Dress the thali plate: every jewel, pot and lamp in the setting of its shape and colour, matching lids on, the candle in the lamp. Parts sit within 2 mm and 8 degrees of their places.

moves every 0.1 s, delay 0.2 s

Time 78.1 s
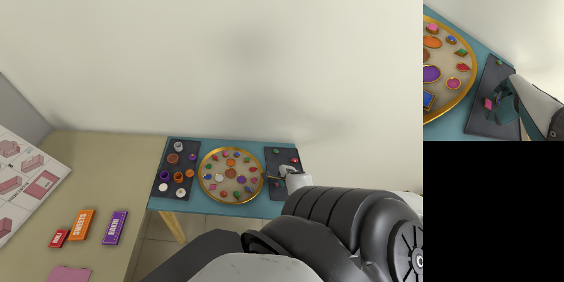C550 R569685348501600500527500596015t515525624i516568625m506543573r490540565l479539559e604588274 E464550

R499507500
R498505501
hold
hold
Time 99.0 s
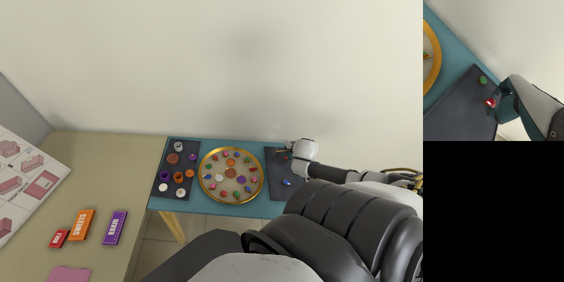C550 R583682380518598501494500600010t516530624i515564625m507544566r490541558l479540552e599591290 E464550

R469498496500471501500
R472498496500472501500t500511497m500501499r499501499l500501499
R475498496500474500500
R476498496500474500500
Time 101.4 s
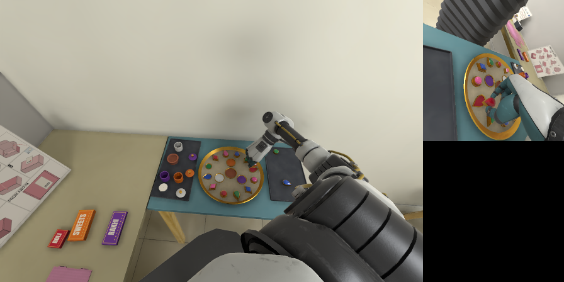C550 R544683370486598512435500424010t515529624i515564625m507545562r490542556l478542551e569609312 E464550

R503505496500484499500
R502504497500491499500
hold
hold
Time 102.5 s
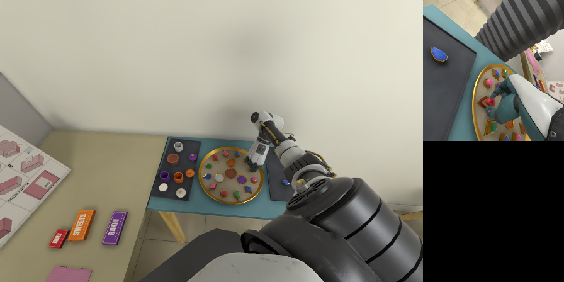C550 R545686368483598507463500407010t515529624i515564625m507545562r490542556l478542551e560612315 E464550

hold
hold
hold
R500500499500498500500i502487496r500501500
R501502499500495500500
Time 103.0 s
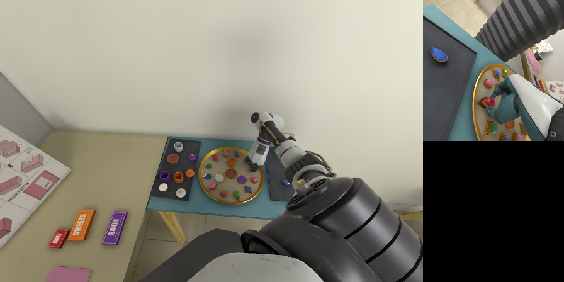C550 R545686368483598507463500407010t515529624i515564625m507545562r490542556l478542551e561612315 E464550

R500503499500494500500
R500503499500495499500
R499504499
R499503498
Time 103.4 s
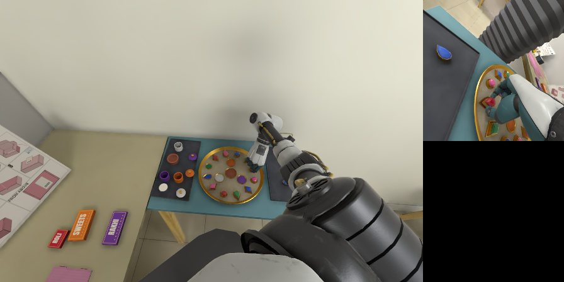C550 R546688368483598506469500405010t515529624i515564625m507545562r490543556l478542551e557612316 E464550

R499502498
R500500499500500500500
R500500499
R500498499
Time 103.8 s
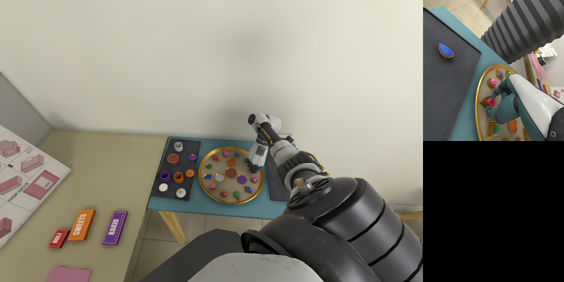C550 R546689369483598505470500405010t515529624i515564625m507545562r490543556l478542551e556612317 E464550

hold
hold
hold
hold
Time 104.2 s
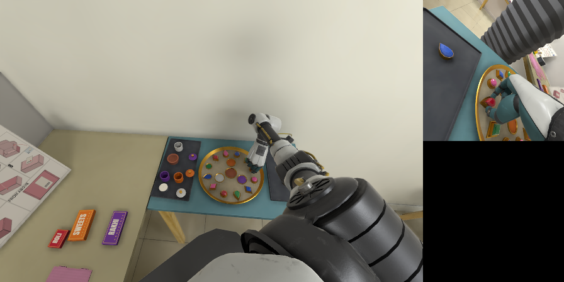C550 R546689368483598505470500405010t515529624i515564625m507545562r490543556l478542551e556612317 E464550

hold
Rt500507498i501493498
Rt500501500i500499500
R499497498t500498500i500502500
Rt500496500i500504500
R500494499t500494500i500507500m500499502r500499501l500499501
R500490499t500494500m500499506r500500503
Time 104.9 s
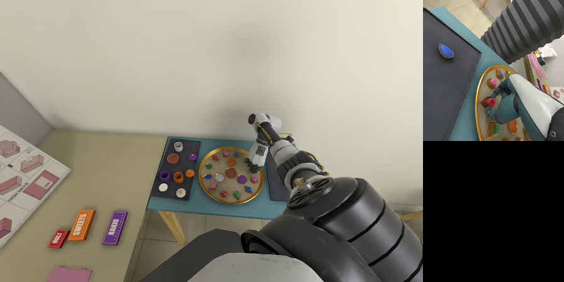C550 R546688368484598505470500405014t515527624i515566625m507545562r490543556l478542551e556612317 E464550

R500485499500501500500r500499504l501498505
R501484499500504500500i500502500m499500506r500497505l501499504
R505486502501510501500m499500506r500498506l501499506
R509491505501518501500
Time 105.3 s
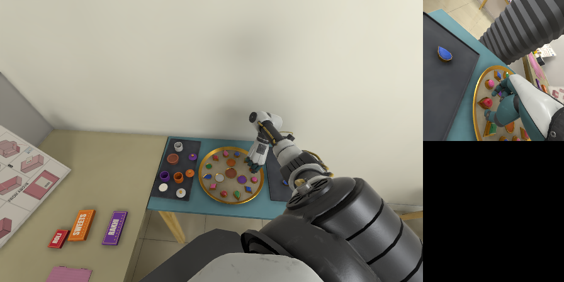C550 R546684368484599505468500405022t515521624i515572625m507544569r490541560l478540555e560611316 E464550

R514496509501527502500m500500502r500501503l500499504
R517498511502535503500m500500502r500500502l500500502
R521498513502539503500
R522497515503541503500
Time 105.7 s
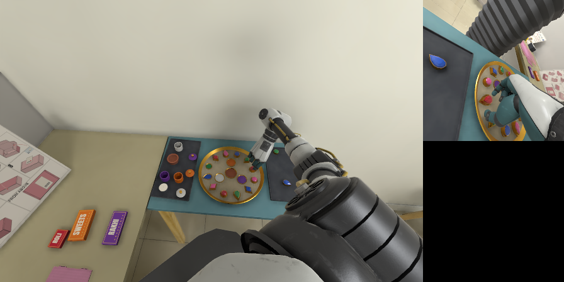C550 R551683372485598512440500420023t515521624i515573625m506544573r490541565l478539559e569607314 E464550

R523498517504541502500
R524498517504541502500
R525498519505541502500
R527498521505540501500
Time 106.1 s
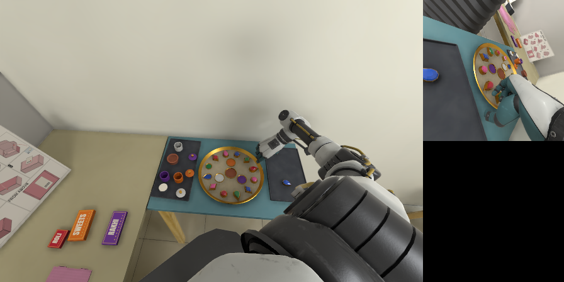C550 R559683379491597522408500461023t515521624i515573625m506544574r490540566l478539560e582599310 E464550

R529499523506539500500
R530499523506536500500
R527500521505530499500
R522500517504522499500
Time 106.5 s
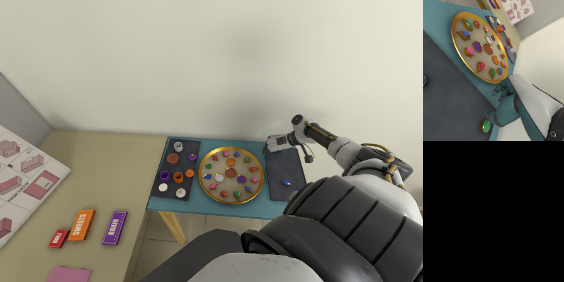C550 R571683388504595530401500511023t515521624i515573625m506544574r490540566l478539560e589593306 E464550

R513500511503513499500
R506500506502507499500
R501499502
hold
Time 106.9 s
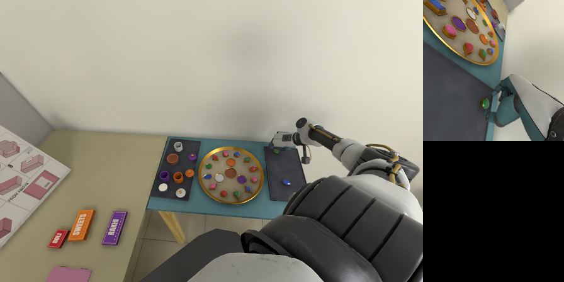C550 R578683393511594532405500532023t515521624i515573625m506544574r490540566l478539560e590593306 E464550

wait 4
R498498499
hold
hold
R498500499
R497503499
R498506499500501501500
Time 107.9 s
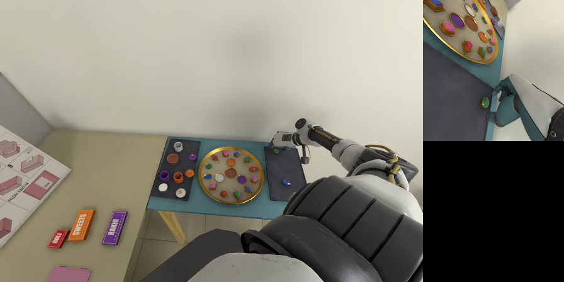C550 R578684394512594532405501533023t515521624i515573625m506544574r490540566l478539560e589593306 E464550

R498508499
R499508499
R498506499
R498503499
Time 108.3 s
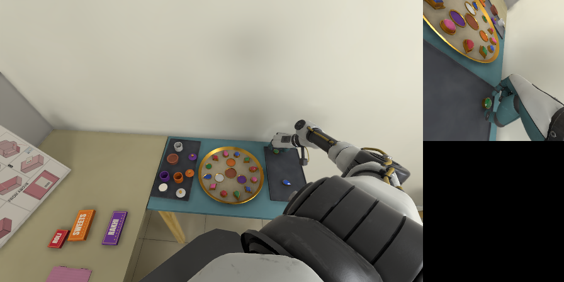C550 R577687394511594532406500533023t515521624i515573625m506544574r490540566l478539560e587597306 E464550

hold
R499498499
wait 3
R500498499t500504500i500495500
R500499499
hold
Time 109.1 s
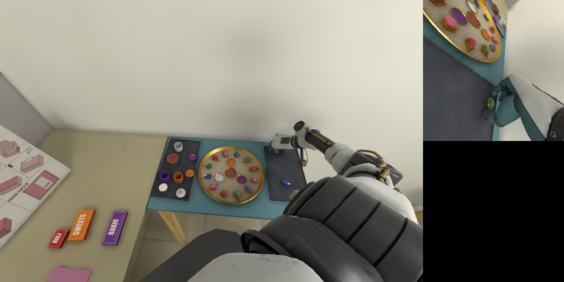C550 R577688394511594532406500533022t515521624i515573625m506544574r490540566l478539560e586598306 E464550

Rt500503500i500495500
R499498499t500503500i500495500
Ri500495500
Rt500503500i500495500
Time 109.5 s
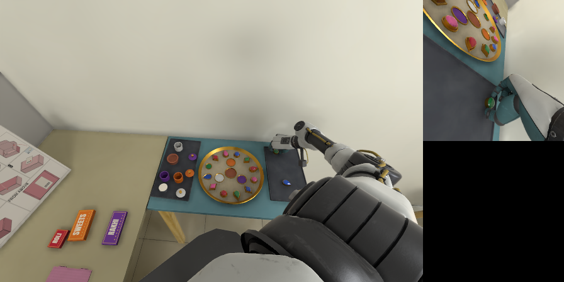C550 R578689394511594532406500533015t515525624i515567625m506544574r490540566l478539560e585598306 E464550

Rt500499500i500499500
Rt500504499i501495498m500500499l501500499
R499497499t500509498i501490497m500500497r500500497l501500497
R498493499500500499500t501513497i502488496
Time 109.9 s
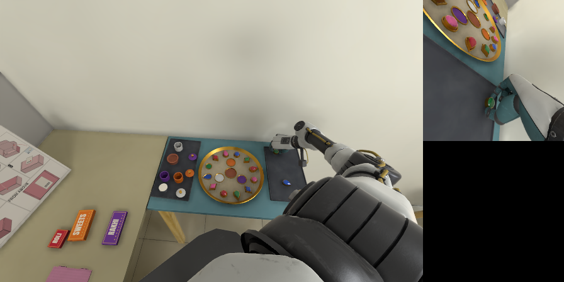C550 R578689394511594532406500533013t515526624i515564626m506544574r490540566l478539559e585598306 E464550

R497488499500501499500i501489497m500500497r500500497
R493484498501502499500t501513497m500500497r500500497l501500498
R489482496500504499500m500500497l501501498
R483485495500507500500i502489497m500500497r500500497l501501498
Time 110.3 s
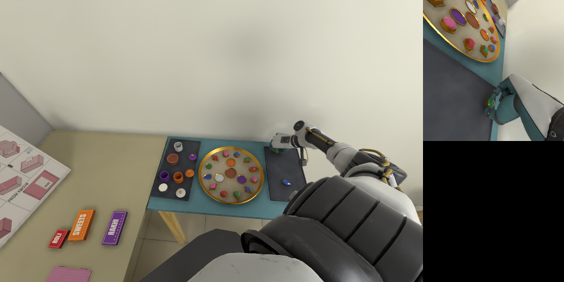C550 R577686394512594532406500535011t515527624i515563625m506544570r490540562l479539556e588595305 E464550

R478490494500509500500m500500497r500501497l500500498
R475495494500510500500
R473497493500510500500m500500497r500501497l500500498
R472498494500511500500
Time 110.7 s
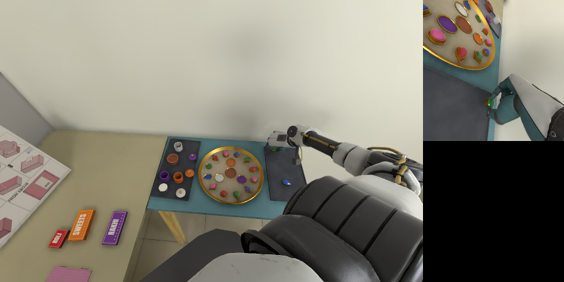C550 R570682392516594530410501544011t515528624i516563625m506544567r490541559l479540554e593592301 E464550

R471498493500512500500m500500497r500501498l500501498
R470498493501513500500
R469498493501513500500
R466498493501514500500m500501499r499501499l500501499
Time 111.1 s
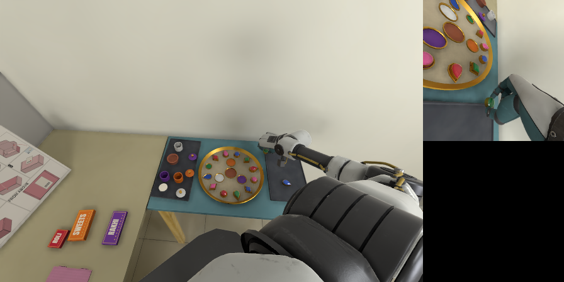C550 R560682389520594527418501557011t515528624i516564625m506544564r490542557l478541552e592599295 E464550

R464498493500515500500
R460498491500517500500
R456498491500519499500
R450499489501522499500
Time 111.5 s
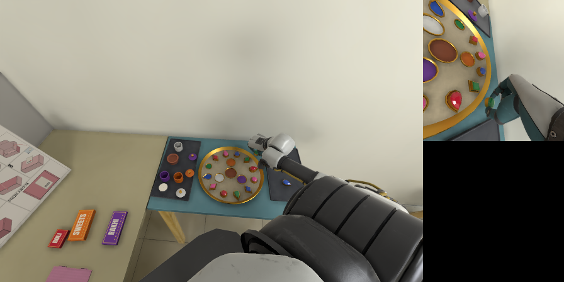C550 R547682386524594523430500571011t515528624i516564625m506545563r490542556l478542551e584612289 E464550

R445498489501524499500
R438498487501526500500
R435498487500528499500
R431500486500530499500
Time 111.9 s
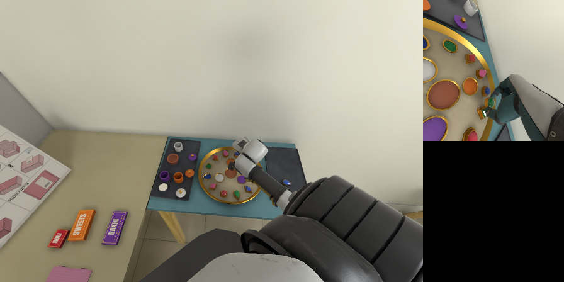C550 R528682382531594515455500589011t515528624i516564625m506545563r490542556l478542551e560629282 E464550

R431500486500530499500
R436501486500527500500
R446503488500523500500
R464506492500515499500
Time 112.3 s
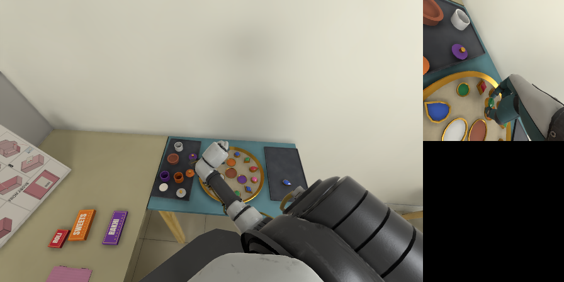C550 R503682376534594502492500600011t515528624i516564625m506545563r490542556l478542551e525635280 E464550

R479507495500509499500
R492506497
R498504499
hold
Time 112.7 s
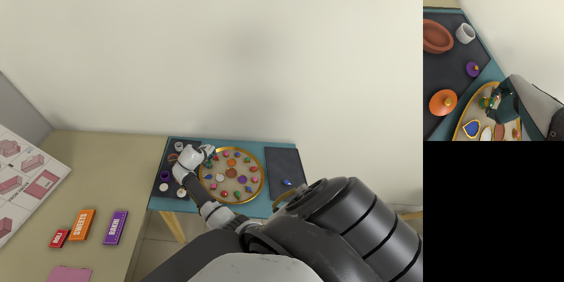C550 R493685374535594497507501600011t515528624i516564625m506545563r490542556l478542551e514633281 E464550

hold
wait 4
R501499499
hold
hold
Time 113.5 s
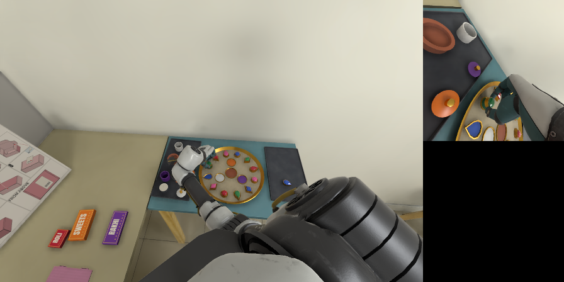C550 R493686374535594497507501600011t515528624i516564625m506545563r490542556l478542551e514633281 E464550

hold
hold
R500501499501501501500
R500503499
R500505499
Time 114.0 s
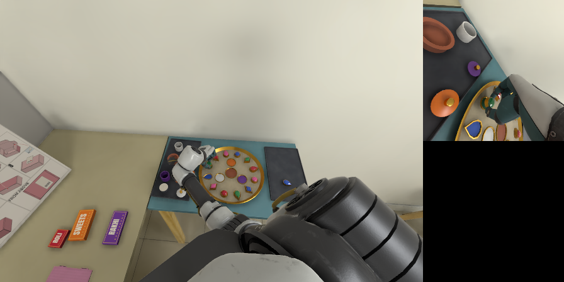C550 R493686374534594497507500600011t515528624i516564625m506545563r490542556l478542551e514633281 E464550

R499504499
R499504499t502512497r500501500
R499503499
hold
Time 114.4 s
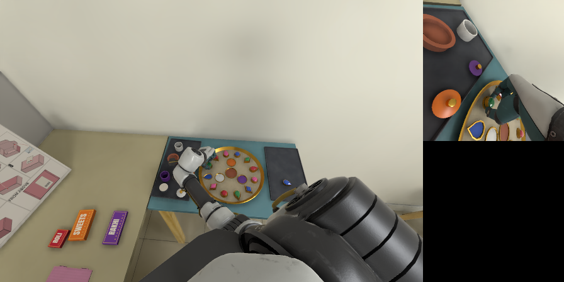C550 R493688374534594498508500600011t515528624i516564625m506545563r490543556l478542551e514633281 E464550

hold
Rt502509498i501491498
Rt500503499i500497499
Rt500499500i500501500
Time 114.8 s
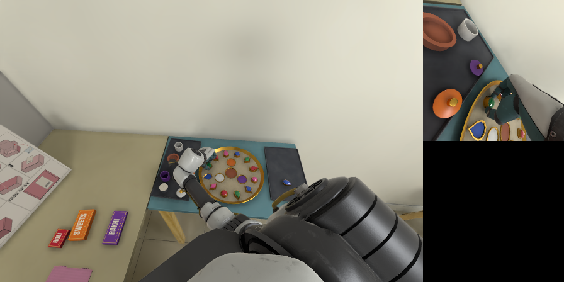C550 R493689374534594498508500600012t515528624i515563625m506545563r490543556l478542551e514633281 E464550

R500498499t499497500i500503500
R500494499t500495500i500505500
R500490499t500494500i500508500m500499505r500498503l500499504
R501485499500501500500t500497500i500506500m500499506r500499503l500499503
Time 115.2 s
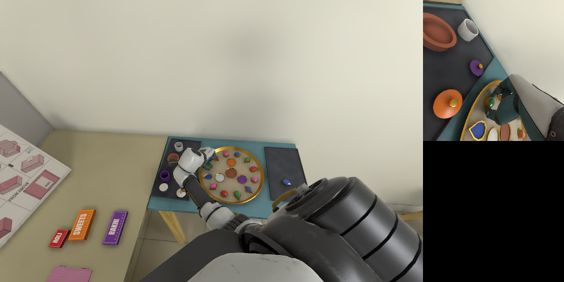C550 R494689374534594497508500600016t515525624i515567625m506545563r490543556l478542551e514633281 E464550

R504483498500502500500i500503500m500500506r500498507l501498506
R515486496500506500500m500500506r500499504l501500503
R528492493500511500500m500500505l500500503
R547497488500517500500m500500502r500500502l500500502
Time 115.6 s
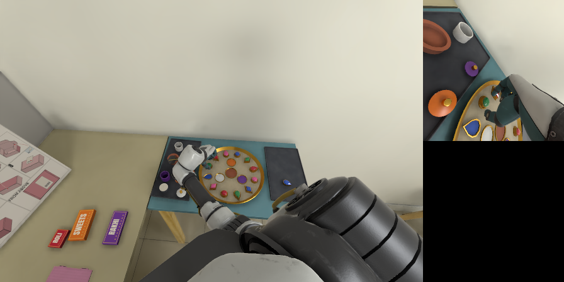C550 R495684373534594496510500599022t515521624i515572625m506544570r490541562l478540556e515634280 E464550

R560499484500521500500m500500502
R570499482500524499500r500500502
R574498481500524499500r500500502l501500501
R575498481500523499500m500500501
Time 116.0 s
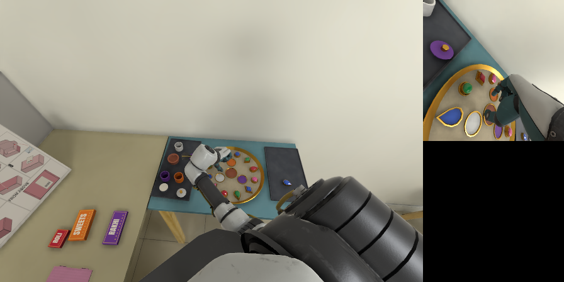C550 R516683368531594488535500594022t515521624i515572625m506544573r490541564l478540558e529635279 E464550

R575498480500521500500
R575498480500519500500r500499501l500499501
R575498480500517499500
R574498481499515499500
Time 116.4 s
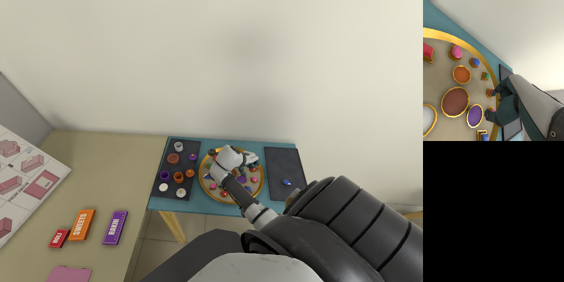C550 R545683360527594480560500580021t515521624i515572625m506544574r490541565l479540559e552632277 E464550

R570499482499513499500
R561499484500510500500
R547500487500507500500
R528499492500504500500
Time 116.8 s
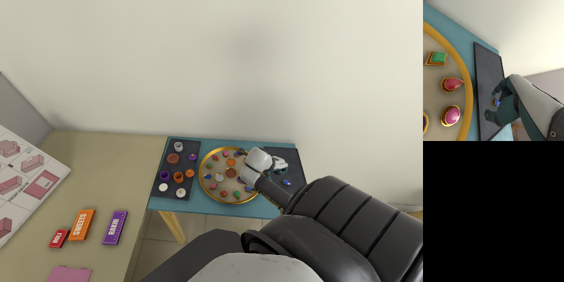C550 R571684353523594475573500568021t515521624i515572625m506544574r490540566l478539560e578620278 E464550

R514500496
R504499499500501499500
hold
hold
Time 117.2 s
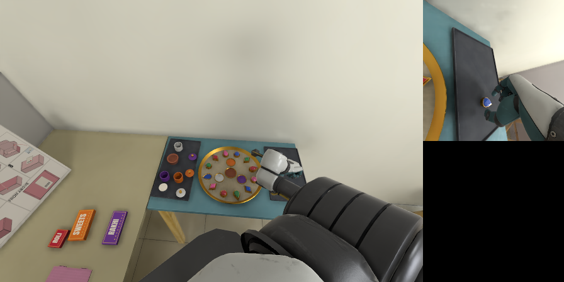C550 R579684351522594475576500565021t515521624i515572625m506544574r490540566l478539560e586613278 E464550

hold
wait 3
R498499501
hold
hold
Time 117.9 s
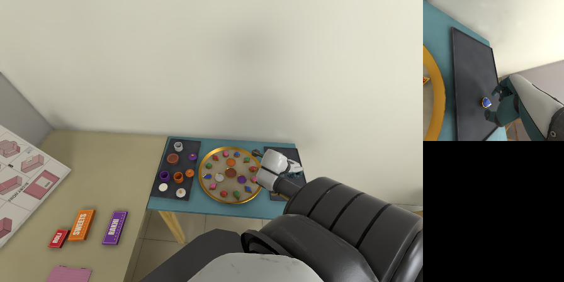C550 R579684351522594475576500565021t515521624i515572625m506544574r490540566l478539560e585614278 E464550

hold
R499501500
R499504499
R499507499499500500500
R498508500
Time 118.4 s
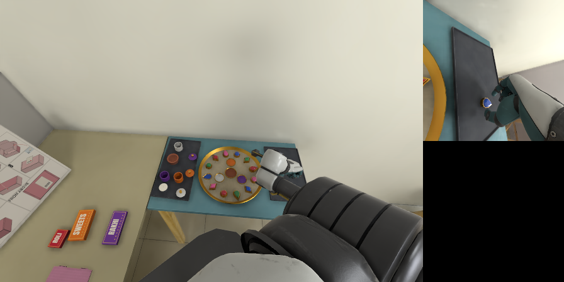C550 R579685351522594474576500565021t515521624i515572625m506544574r490540566l478539560e584614278 E464550

R499507500
R499506500
hold
hold
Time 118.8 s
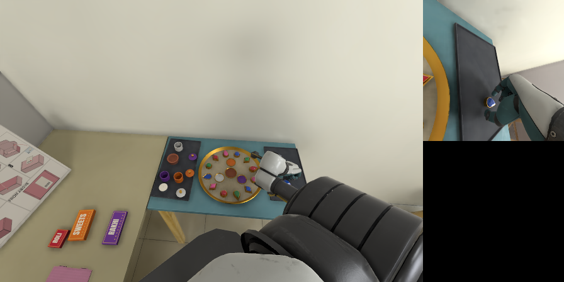C550 R579688351522594474576500565021t515521624i515572625m506544574r490540566l478539560e582617277 E464550

hold
R499499500t500504500i500495500
R499500500
Rt500504500i500495500
Rt500503500i500495500
Rt500503500i500495500
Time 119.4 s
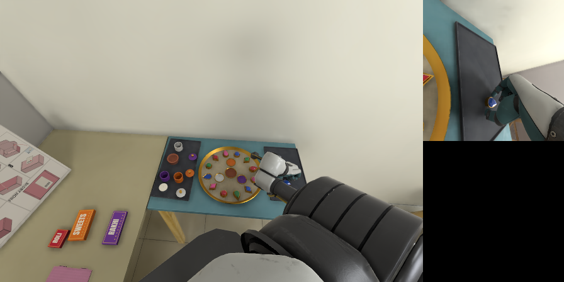C550 R579689351522594474576500565016t515525624i515568625m506544574r490540566l478539560e581617277 E464550

Rt500503500i500495500
Rt500504500i500495500
Rt500502500i500497499
Rt500506498i501492497m500500498r500501498l501501498
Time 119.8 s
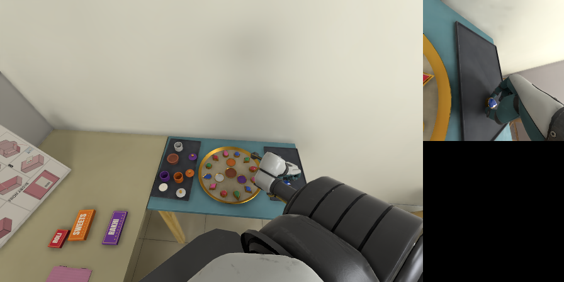C550 R579689351522594474576500565011t515527624i515564626m506544574r490540566l478539560e581617277 E464550

R498498500t501511497i502488496m500500497r500500497
R497494500500498500500t501513496i502488496r500500497l501501497
R495489500500495500500m500500497r500500497
R490484501500489500500m500500497r500500497l500500498
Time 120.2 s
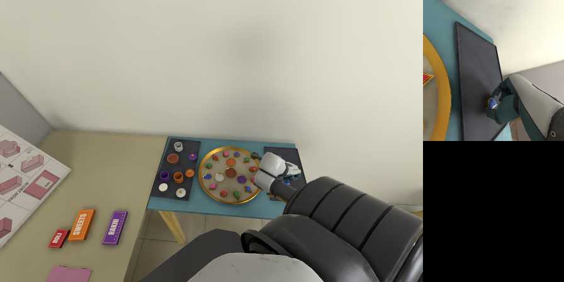C550 R579688351522594474575500566010t515528624i516562625m507544572r490540564l479540558e582617277 E464550

R484483501500481500500t501512497m500500497r500500497l500500498
R475486500500472500500m500500497r500500497l500500498
R470491500500465500500
R467495500501461500500m500500497r500501497l500501498
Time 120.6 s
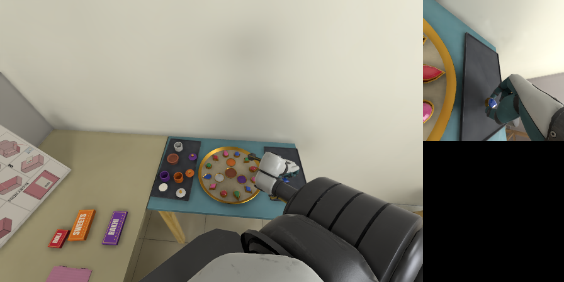C550 R574683352528594480559500581010t515528624i515562625m507544568r490540560l479540555e586614274 E464550

R466498500501459500500
R466499500500459500500m500500497r500501498l500501498
R467499501500459500500
R469499501500460501500
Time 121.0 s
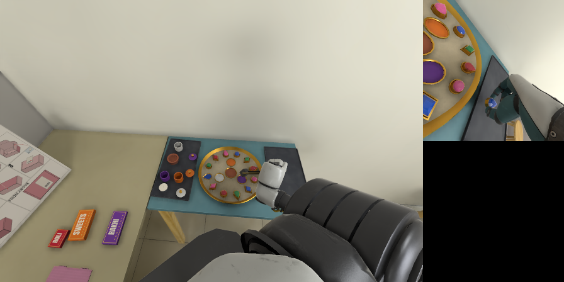C550 R562682353535594496511500599010t515528624i515562625m507544565r490541557l478541553e588613267 E464550

R469499501500461501500m500501499r500501499l500501499
R470499501500462501500
R471499501500463501500
R473499501500465501500r499501499
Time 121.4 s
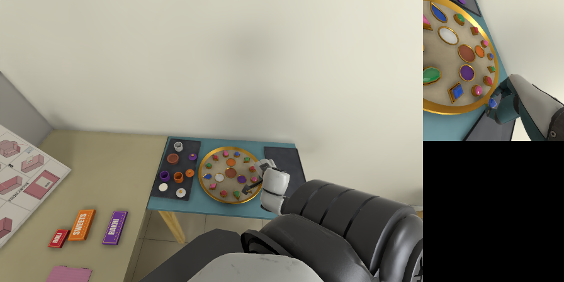C550 R550682354532594514461500592010t515528624i515562625m507545563r490542556l478542551e591609266 E464550

R473499501500466500500
R474499502500467500500
R475499502500467500500
R476499502500467500500
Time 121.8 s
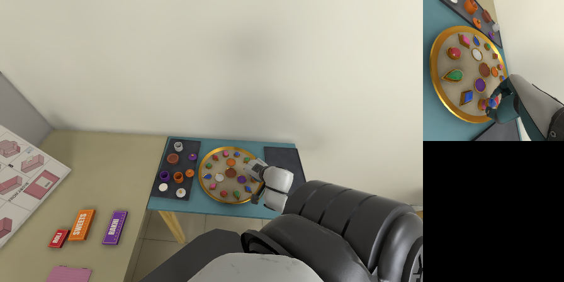C550 R540682354523594526424500565010t515528624i515562625m507545563r490543556l478542551e594606269 E464550

R476499502499468500500
R476499502499468500500
R476499502499468500500
R477499502500468500500
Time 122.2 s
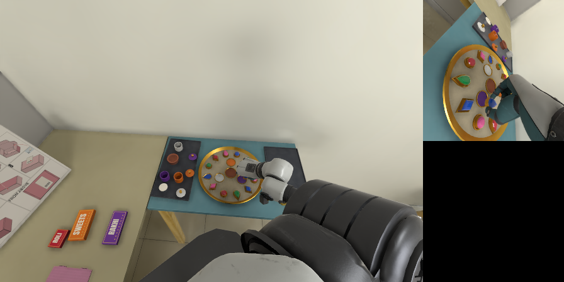C550 R531682355510594533404500529010t515528624i515562625m507545563r489543556l478542551e594604277 E464550

R476499502500468500500
R476499502500467500500
R475498502499467500500
R474498503499466500500
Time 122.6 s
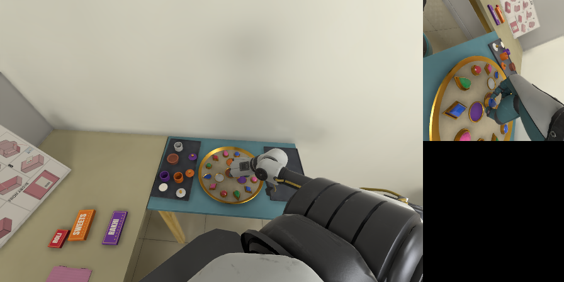C550 R522682356496594534401501488010t515528624i515562625m507545563r489543556l478542551e591605286 E464550

R473498503499465501500
R473499504499464501500
R473499504500464500500
R472499504500462499500
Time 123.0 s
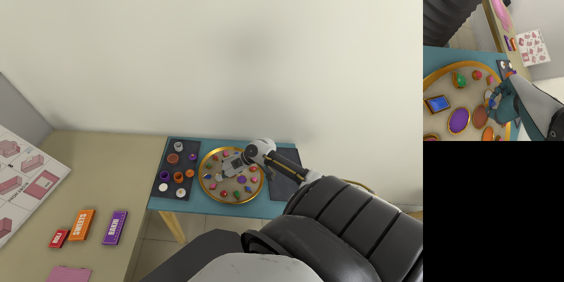C550 R512682357481594529416500446010t515528624i515562625m507545563r489543556l478542551e579614293 E464550

R471499504500462499500
R471501505500461499500
R471504505500462499500
R475506503500468499500
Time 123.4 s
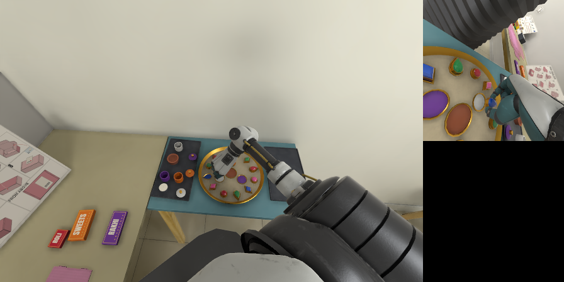C550 R501682358469594517452500412010t515528624i515562625m507545563r489543556l478542551e555623302 E464550

R480507502499474499500
R488506500500484499500
R494504500500491499500
hold
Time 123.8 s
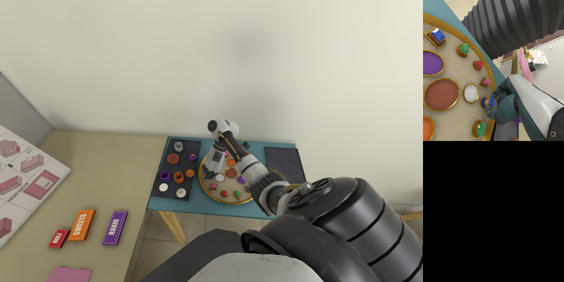C550 R494685359466594504486499401010t515528624i515562625m507545563r489543556l478542551e534623309 E464550

hold
hold
hold
hold
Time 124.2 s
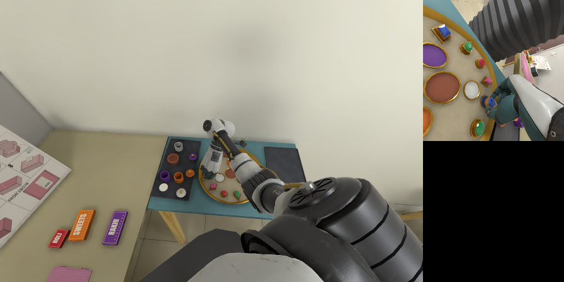C550 R493686359466594504488500401010t515528624i515562625m507545563r489543556l478542551e532623310 E464550

hold
hold
R500498498
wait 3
R500499499
